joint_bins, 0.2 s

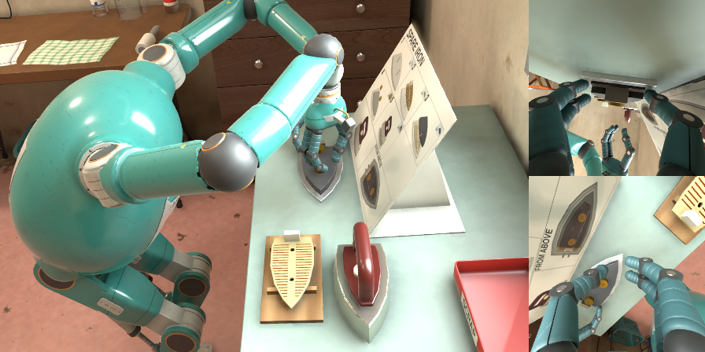R joints 140 66 -81 97 -66 99 25, 508 -148 115, 0 -1 -100, -79 -61 0, 23, tips 0 -21 145, 12 19 147, -12 19 146. L joints 127 77 -97 108 -29 43 27, 492 47 23, -9 -79 -61, 99 -4 -9, 77, tips 0 48 146, 12 -47 147, -12 -46 146. Torso joints 321. Base. Camera 491 -1167 830, -9 80 -59, 99 4 -9

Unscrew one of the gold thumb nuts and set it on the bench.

125 110 124 134 125 114 124 47 128 128 128 128 128 128 128 128 128 128 128 128 128 128 128 128 125 128 127 128 128 128 128 128 128 128 128 128 128 128
